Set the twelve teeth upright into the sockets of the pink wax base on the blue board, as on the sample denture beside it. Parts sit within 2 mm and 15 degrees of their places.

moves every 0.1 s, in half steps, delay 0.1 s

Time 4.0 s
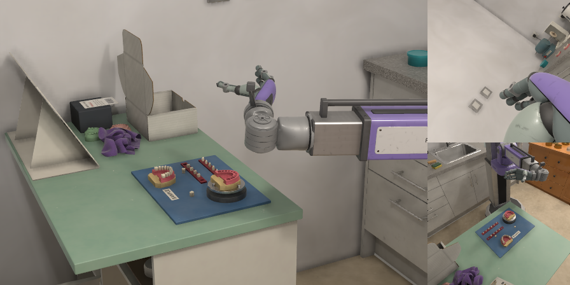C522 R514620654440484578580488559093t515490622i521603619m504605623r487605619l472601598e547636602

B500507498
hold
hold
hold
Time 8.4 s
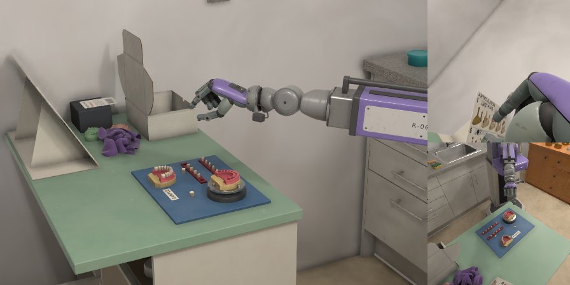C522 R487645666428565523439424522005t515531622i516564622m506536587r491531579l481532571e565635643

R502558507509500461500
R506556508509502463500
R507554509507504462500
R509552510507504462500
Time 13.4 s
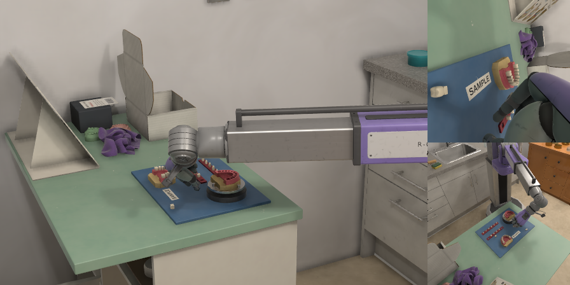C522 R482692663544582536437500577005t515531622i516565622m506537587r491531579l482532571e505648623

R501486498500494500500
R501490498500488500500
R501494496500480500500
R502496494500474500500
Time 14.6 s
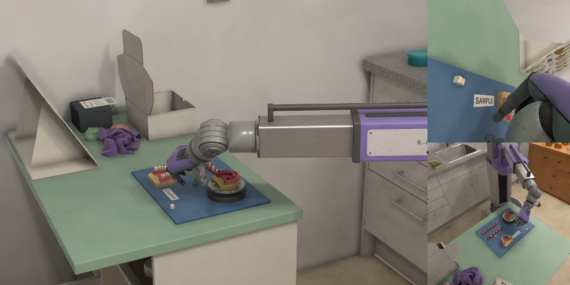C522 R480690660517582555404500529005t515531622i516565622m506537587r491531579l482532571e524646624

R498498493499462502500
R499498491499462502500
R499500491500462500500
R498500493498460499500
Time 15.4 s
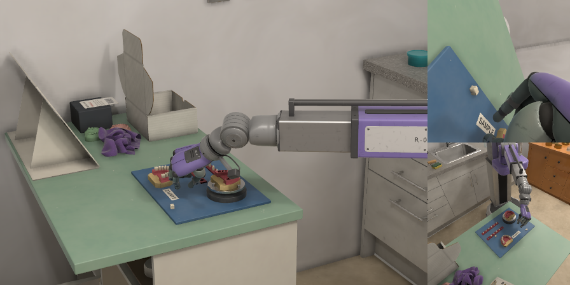C522 R477690656485582556403500474005t515531622i516565622m506537587r491531579l482532571e535646634

R498500493500462500500
R498498493499462502500
R496498492498460499500
R496498494498460499500
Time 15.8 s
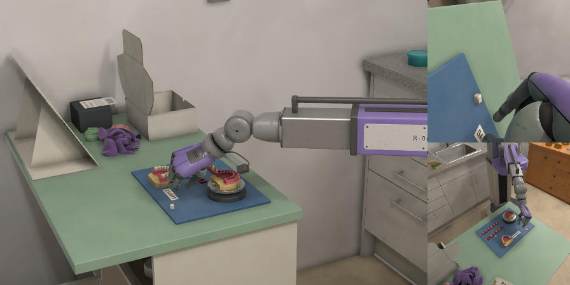C522 R476690654471582549414500449005t515531622i516565622m506537587r491531579l482532571e537646640

R496498494500462500500
R498500495500462500500
R498500495500460500500
R496500494498460499500
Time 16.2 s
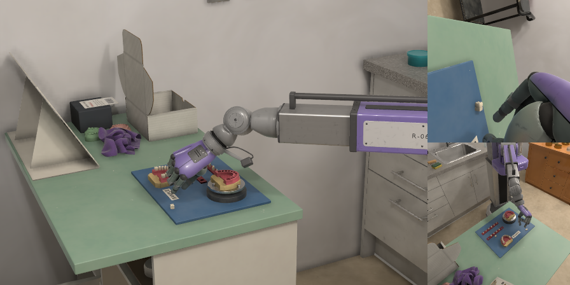C522 R475690653460582541429501430005t515531622i516565622m506537587r491531579l482532571e537646646

R496500494497462501500
R496498494499462502500
R498498495500462500500
R496498494500460500500
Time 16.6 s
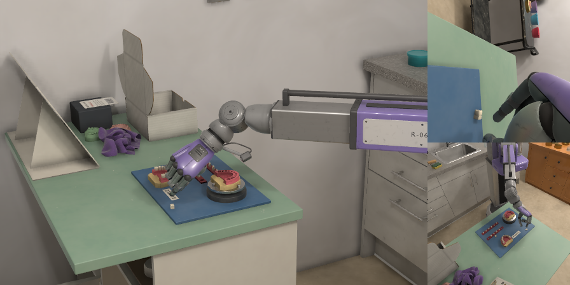C522 R473690651450582528451500413005t515531622i516565622m506537587r491531579l482532571e534646653

R496500494500460500500
R495502496500462500500
R497502497498462499500
R497500497498462499500
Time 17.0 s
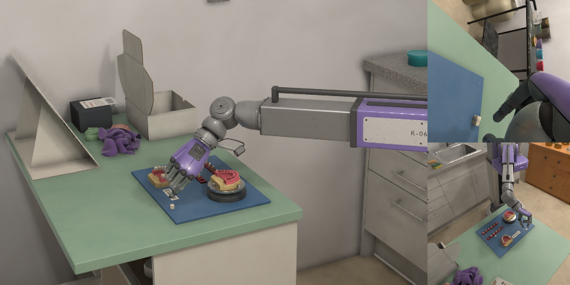C522 R472690649443582511480500402005t515531622i516565622m506537587r491531579l482532571e526646662

R497500497500464500500r500500499
R497502497500468500500
R496502499500472500500
R498502499500476500500
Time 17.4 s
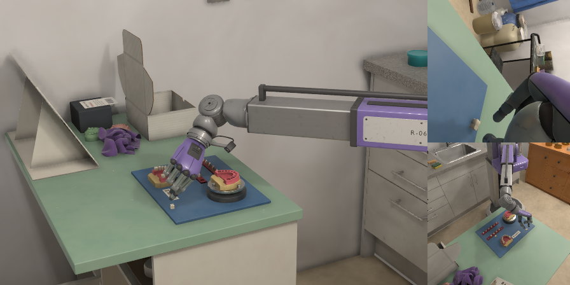C522 R471691648442582499501500400005t515531622i516565622m506537587r491531578l482532571e521647666

R500504500500482500500
R500508500501490498500
R500508500501494498500
hold
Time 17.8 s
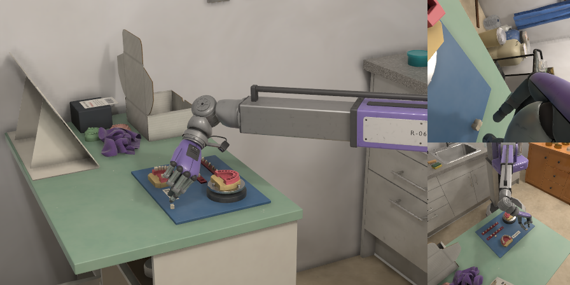C522 R470692648443582493513500401005t515531622i516565622m506537587r491531578l482532571e516648669

hold
hold
R502492501
R502488501500496500500
R500490500500490500500
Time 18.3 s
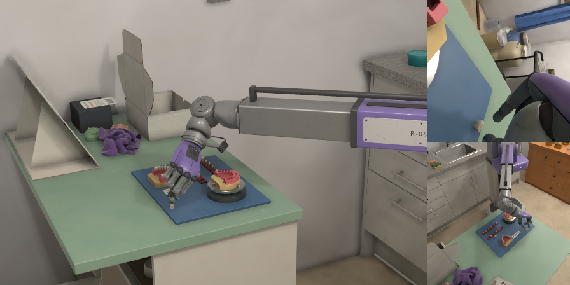C522 R470692648443582492514500401005t515531622i516565622m506537587r491531578l482532571e515648669

R499496502500484500500
R499498502498480499500
R501500503498478499500
R501500503500480500500
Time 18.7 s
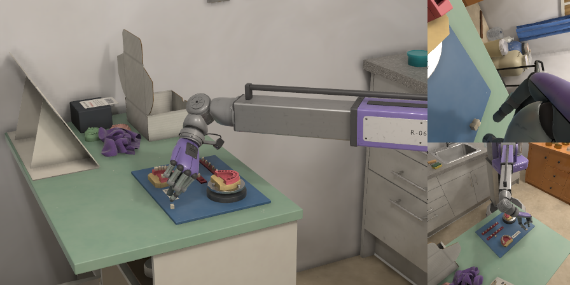C522 R470691648445582485525500403005t515531622i516565622m506537587r491531578l482532571e510648672

R501500503500482500500
R500502500500488500500
R500506500500492500500
hold
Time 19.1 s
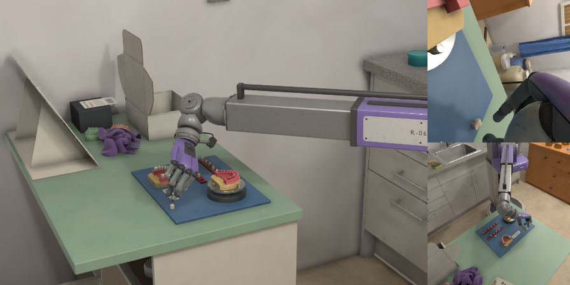C522 R470692648447582479536500407005t515531622i516565622m506537587r491531578l482532571e507648673

hold
hold
R502492501500502500500
R502488501500504500500
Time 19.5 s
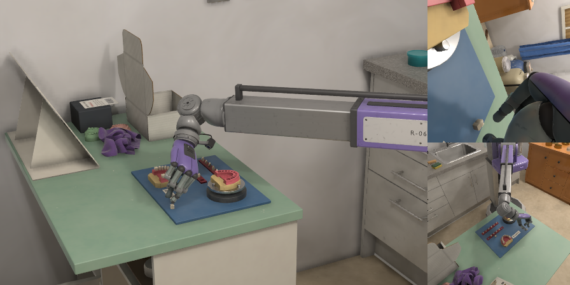C522 R470693648447582479537500407005t515531622i516565622m506537587r491531578l482532571e507649674

R502488501499510502500
R503494499499516502500
R503498499500524500500
R503498499500528500500
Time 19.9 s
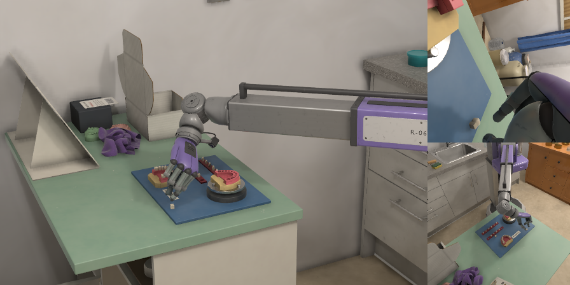C522 R470691648445582483529500404005t515531622i516565622m506537587r491531578l482532571e509647673

R502498501500532500500
R502498501500534500500
R502498501500536500500
R503496499502536501500
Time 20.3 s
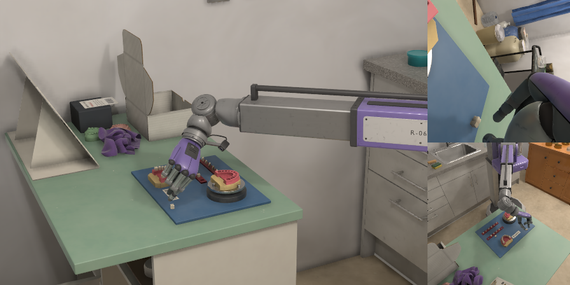C522 R470691648443582498503499400005t515531622i516565622m506537587r491531578l482532571e518647668

R503496499502538501500
R502496501499538502500
R500498500499538502500
R500498500500536500500
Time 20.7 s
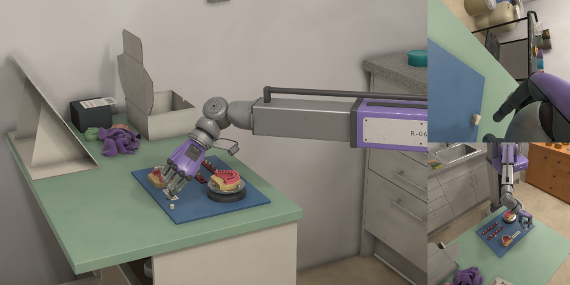C522 R470691649444582513476499403005t515531622i516565622m506537587r491531578l482532571e525647661

R500498500502536501500
R500498500501538503500
R500498500499538502500
R500498500500538500500
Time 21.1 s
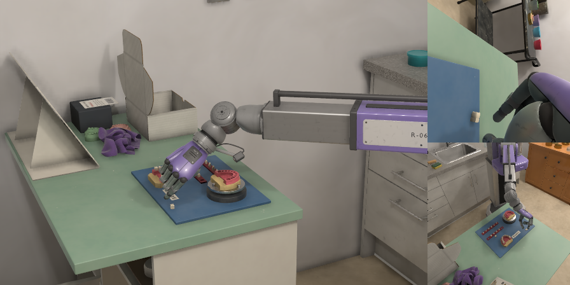C522 R469691650450582528451499413005t515531622i516565622m506537587r491531578l482532571e530647654

R499498502500536500500
R498498499500536500500
R498498499502532501500
R500500500502528501500
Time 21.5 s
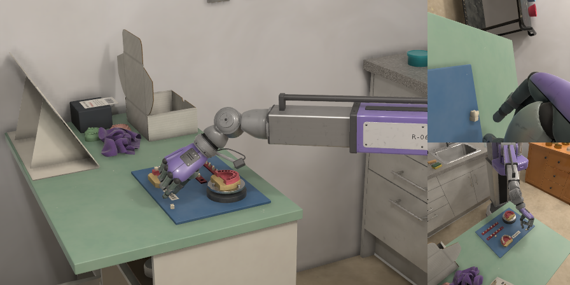C522 R469691650459582539431500428005t515531622i516565622m506537587r491531578l482532571e531647646

R500500500500524500500
R500500500500520500500
R500502500500514500500
R503504499502508501500
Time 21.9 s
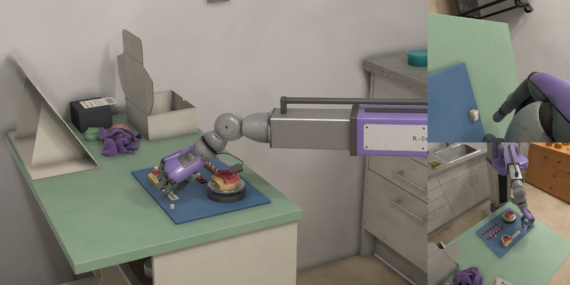C522 R469692651464582545422500438005t515531622i516565622m506537587r491531578l482532571e531647642

R502504501
hold
hold
hold
R503492499500502500500
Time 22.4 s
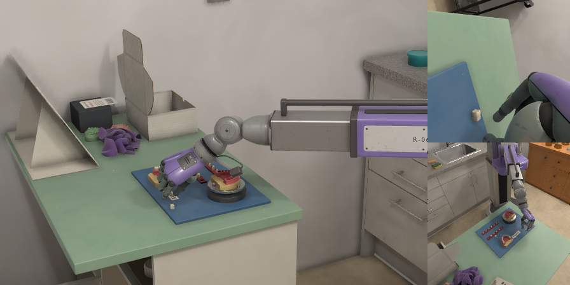C522 R469693651465582546420500440005t515531622i516565622m506537587r491531578l482532571e531648641

R503488499498506499500
R501490498500510500500
R501494498500516500500
R502496494500520500500
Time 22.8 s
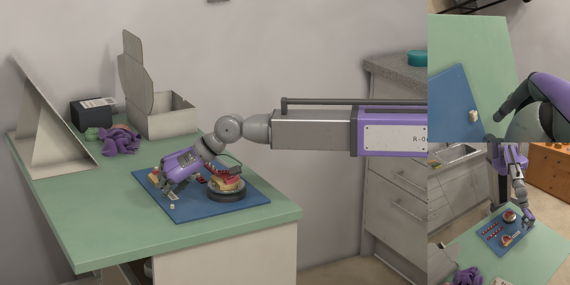C522 R469691650468582548417500444005t515531622i516565622m506537587r491531578l482532571e531647640

R503496492500526500500
R501498492500530500500
R501498492500532500500
R501498490500534500500
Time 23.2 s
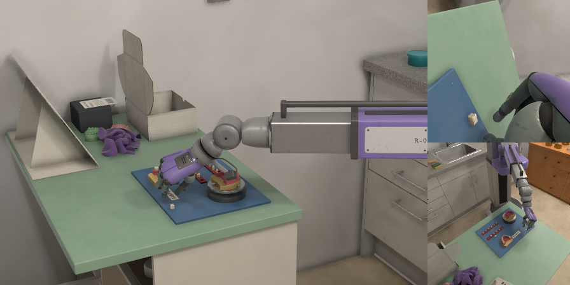C522 R470691649478582552408500461005t515531622i516565622m506537587r491531578l482532571e530647633

R501498490500536500500
R502498488500536500500
R501500490502536501500
R501500492502532501500
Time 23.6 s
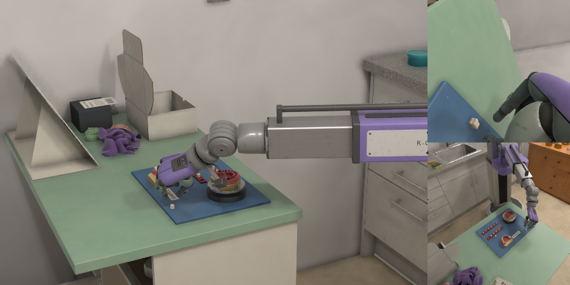C522 R470691647493582557401500488005t515531622i516565622m506537587r491531578l482532571e526647622

R502498494500528500500
R501498496500522500500
R501500498500518500500
R501504498500512500500
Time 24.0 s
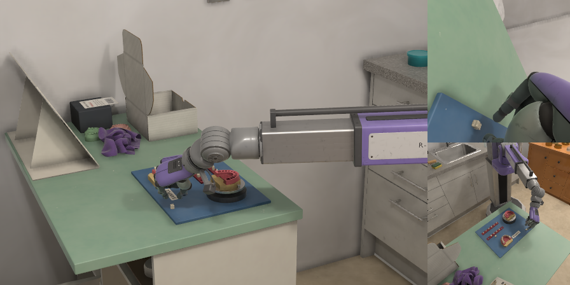C522 R470691646502582557400500503005t515531622i516565622m506537587r491531578l482532571e523647618

R501506498500508500500
R503504499
hold
hold
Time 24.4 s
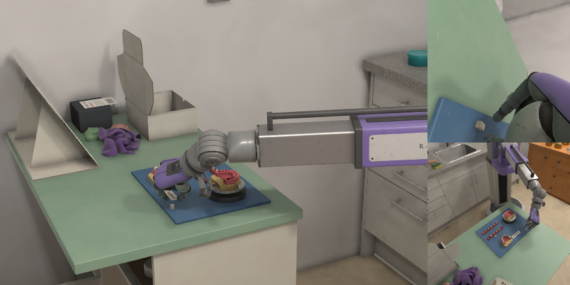C522 R471693646505582557400500508005t515531622i516565622m506537587r491531578l482532571e521648617

hold
Rt500499500i500502500
Rt499490502i499512501
Rt499478503i499524500
Rt500466501i500526499
Rt501472499i500525496
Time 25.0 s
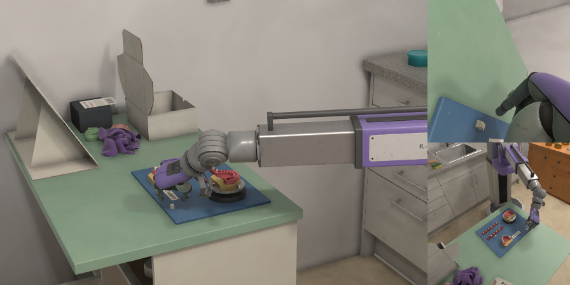C522 R471693646505582557400500508028t514516625i515581623m506537587r491531578l482532571e521648617

Ri501516497
Rt500491498i500511497
Rt500494498
hold
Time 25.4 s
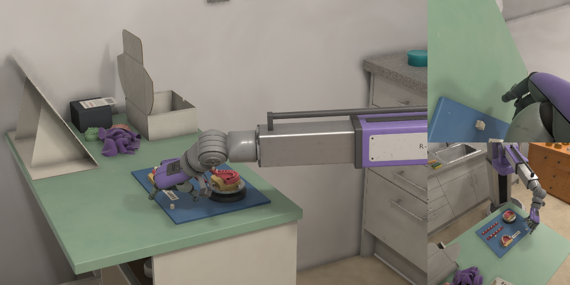C522 R471693646505582557400500508062t515493623i515602619m506537587r491531578l482532571e521648617

Rt500502499i500495501
Rt500506500i500492502
Rt500510501i500490503
Rt500511500i500492502
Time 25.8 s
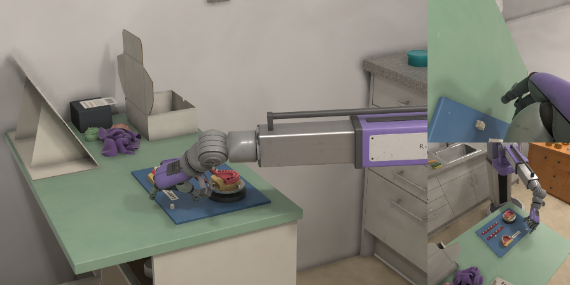C522 R471693646505582557400500508055t515496622i515596621m506537587r491531578l482532571e521648617

Rt500510497i500492497
Rt500511490i500491491
Rt500510487i500490486
Rt500509488i501490487
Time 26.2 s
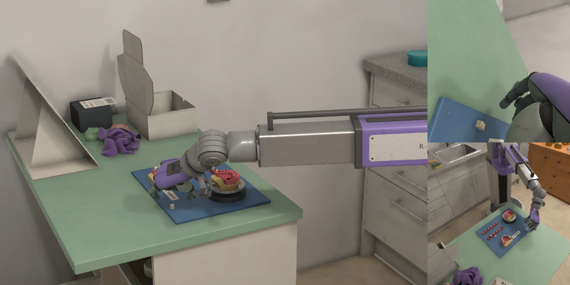C522 R471693646505582557400500508035t516511614i515584614m506537587r491531578l482532571e521648617

Rt501509492i502490492
Rt501509494i502490496
Rt501510497i501491499
Rt501511498
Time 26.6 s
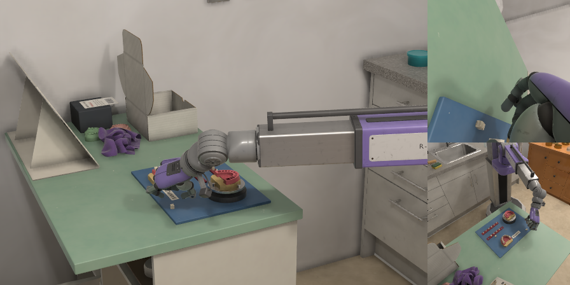C522 R471693646505582557400500508017t517522605i517572605m506537587r491531578l482532571e521648617

Rt500504499i500495500
Ri500495499
Rt500499500
Rt500502500
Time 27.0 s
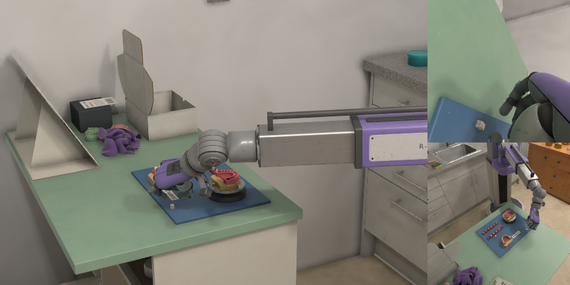C522 R471693646505582557400500508010t517526604i518566605m506537587r491531578l482532571e521648617

Rt500504500i500499500
Rt500501499i500498499m500499499r500500499l501500500
Rt501503498i501495498m500498496r500499496l501500497
Rt501501500i500500501m500499500r500500499l501501500
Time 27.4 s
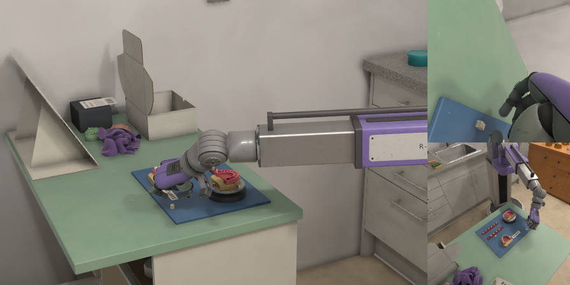C522 R471693646505582557400500508006t517529604i518564604m506536586r491531578l482532570e521648617

Rt500502500i500499500m500500501l501500500
Rt500500501i500503501m500501502r500500502l500501502
Ri500502500m500501501r500500501l500500501
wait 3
R501498503496498501500t500498500i499501500
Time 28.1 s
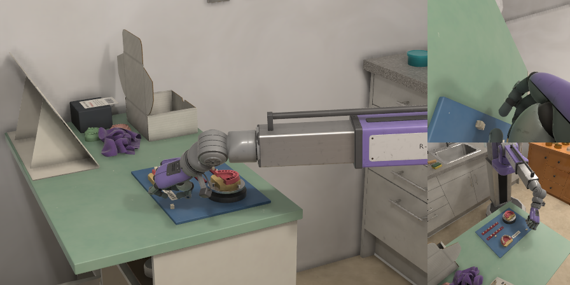C522 R471693646505582557400500508005t518531604i518565605m506536587r491531578l482532570e521648617

R501498503493498502500
R503496503487496500500
R502496505483494500500
R504496508478492501500
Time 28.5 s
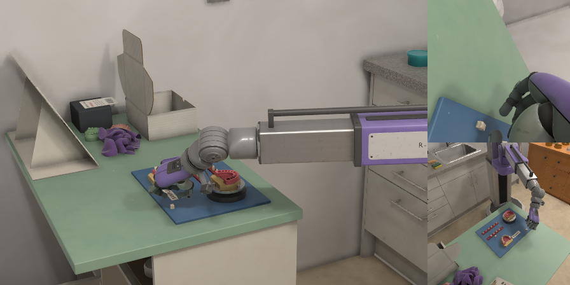C522 R471693646503586552400500506007t518529604i518566605m506536587r491531578l482532570e522647619

R504498508474490502500
R504498508470488500500
R504498512466488501500
R504498512464488500500
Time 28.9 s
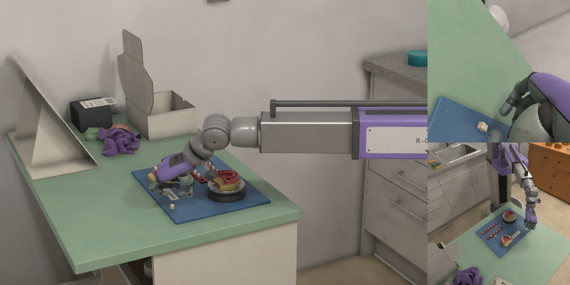C522 R471693647499595532400500497007t518529604i518566605m506536587r491531578l482532570e524644631

R502500511466488499500
R503502510469488498500
R504502508471490498500
R502504505477492498500
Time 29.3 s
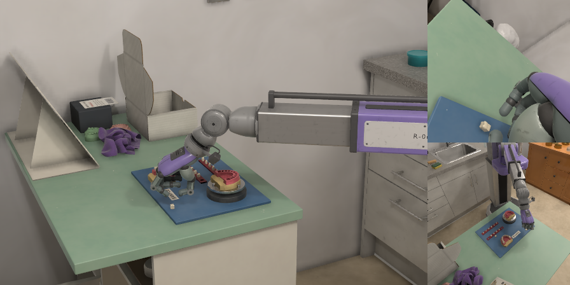C522 R471694648499599512401500490007t518529604i518566605m506536587r491531578l482532570e524643641

R501506504482492498500
R501510504488494498500
R503512503492498499500
R502508501
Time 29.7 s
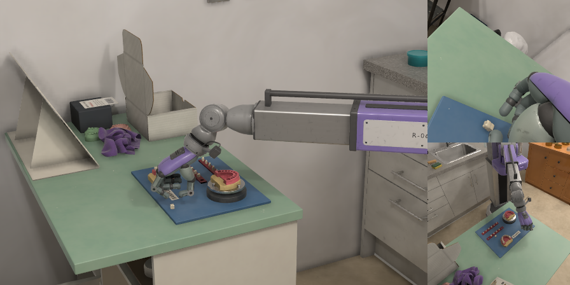C522 R471696648500600501401500485007t518529604i518566605m506536587r491531578l482532570e522644648

hold
hold
hold
R498504499500498500500
R496510499
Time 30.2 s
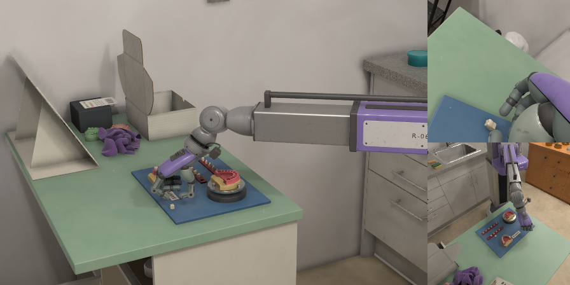C522 R471697648500600500401500485007t518529604i518566605m506536587r491531578l482532570e522646649

R492512497500498500500
R492512497500498500500
R496514499
R500514500
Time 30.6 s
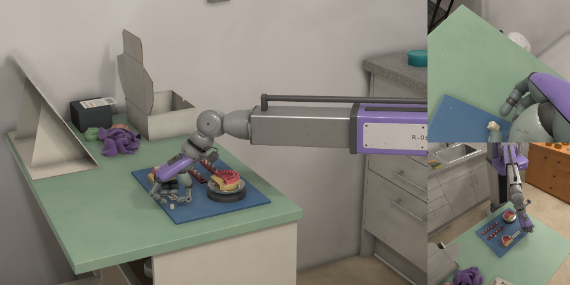C522 R469700648500600500401500484007t518529604i518566605m506536587r491531578l482532570e521648649

R502512501
R502508501
hold
hold
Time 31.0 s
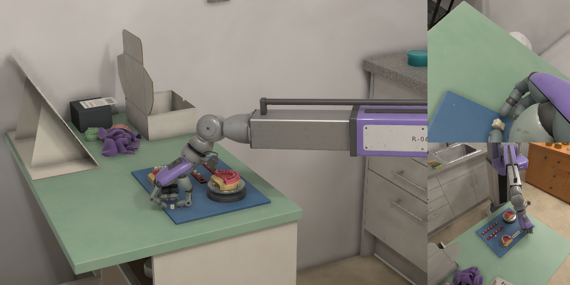C522 R469702648500600500401500484007t518529604i518566605m506536587r491531578l482532570e520650649

hold
Rt500503500i501497500
Rt500505500i501495499
hold
Ri500495499
Rt500502500i500496499
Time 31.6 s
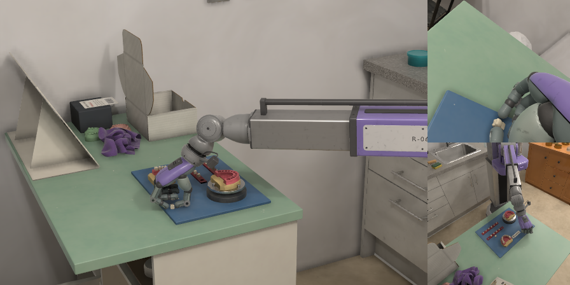C522 R469702648500600500401500484001t518533604i519561604m506536587r491531578l482532570e520650649

Rt500502500i501496499
Rt500503500i501496499
Rt500503500i501496499
Rt500500499i500499500m500500499r500500499
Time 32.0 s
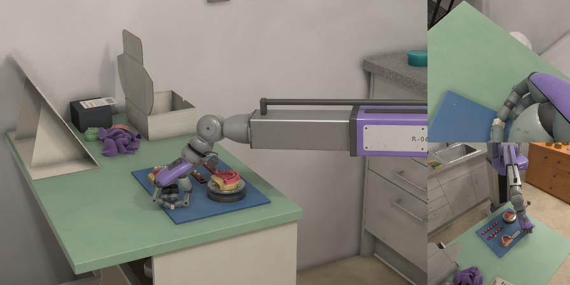C522 R469702648500600500401500484000t518536604i520557603m506536587r491531578l482532570e520650649

Rm500499497r500499497l501500498
Rt500500499m500499496r500499496l501500497
Rt500502499i500499499r500499496
hold
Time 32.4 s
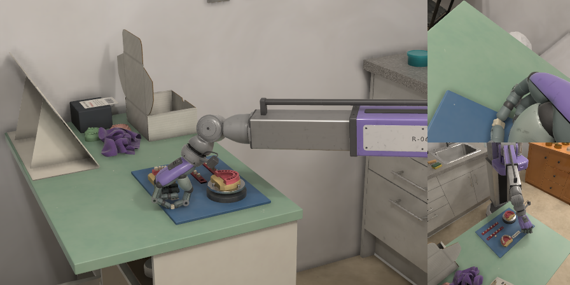C522 R469702648500600500401500484000t518535604i519557603m506535583r492530575l482532567e520650649

Rm500499498r500500498l501500499
R502500501
hold
hold
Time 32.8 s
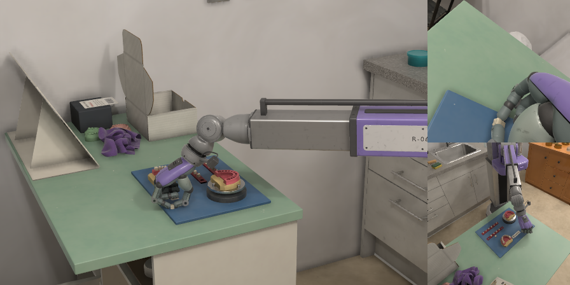C522 R469702648500600500401500484000t518536603i519557603m506535582r492530574l482532566e520651649

hold
R500500500
hold
hold
hold
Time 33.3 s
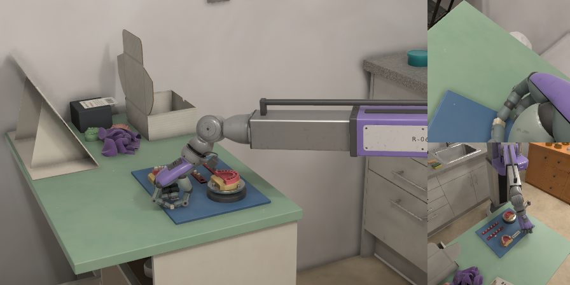C522 R469702648500600500401500484000t518536603i519557603m506535581r492530574l482532566e520651649

hold
hold
R506498500
R513496500
R519496500
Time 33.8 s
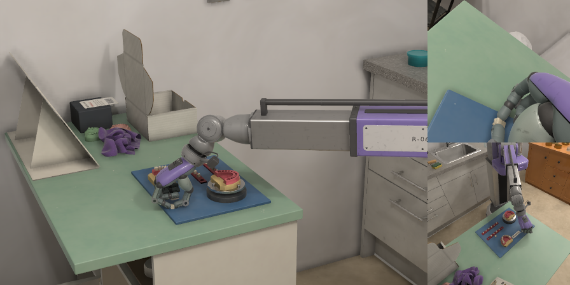C522 R470702648500600500401500484000t518536603i519557603m506535581r492530574l482532566e521650649

R521498501500498500500
R518498502500490500500
R515498501500480500500
R508498501499472502500
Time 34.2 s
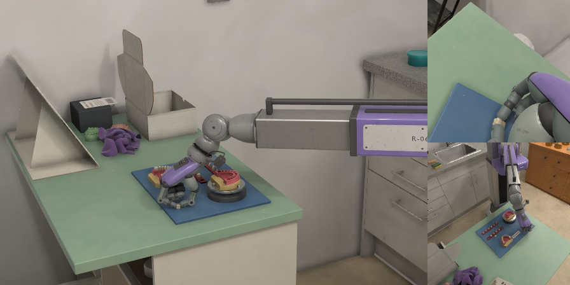C522 R474702648500600500403500477000t518536603i519557603m506535581r492530574l482532566e524650651

R506498500500470500500
R504498501500468500500
R502498501500468500500
R500498500498468499500
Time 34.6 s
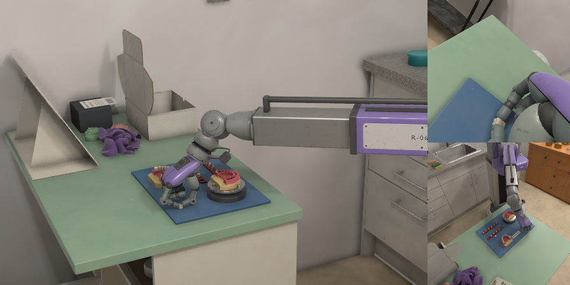C522 R474702648500600501410500456000t518536603i519557603m506535581r492530574l482532566e522651655

R500498500498468499500
R502498501500468500500
R502498501500470500500
R503498499500470500500
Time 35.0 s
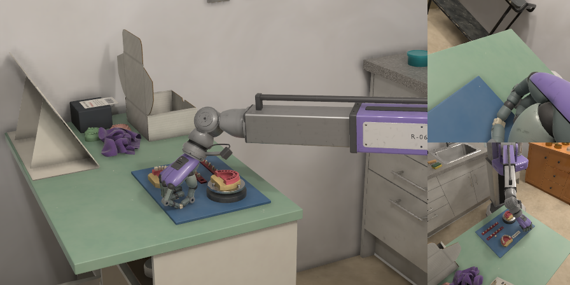C522 R474702648500600500421500439000t518536603i519557603m506535581r492530574l482532566e518651659

R502498501500470500500
R500498500500472500500
R500498500500476500500
R503498499498482499500
